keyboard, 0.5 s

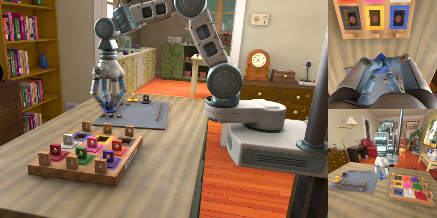R -187 279 960, 0 100 0, -56 0 83, 0, tips 0 -9 156, 21 0 156, 0 10 157, -20 0 157. Base. Camera 396, 1 29 96, 100 -4 0

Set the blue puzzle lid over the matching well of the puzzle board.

> a34 s52 e19 x1 middle -1 0 0 ring 1 1 0
